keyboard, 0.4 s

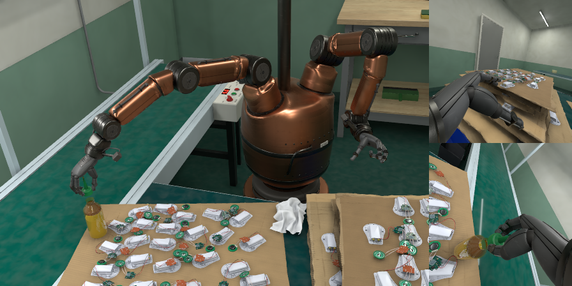R -465 856 1192, -1 100 -1, -84 -1 -54, 25, tips 13 22 104, 18 58 105, 3 60 105, -11 53 101. L 447 873 1303, -46 40 -79, -75 30 59, 81, tips 13 11 103, 20 -89 104, 5 -89 105, -9 -34 56. Camera 1043, -4 51 86, 100 7 0

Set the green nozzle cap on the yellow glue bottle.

R> d1 f15 s4 x15 thumb 0 -1 0
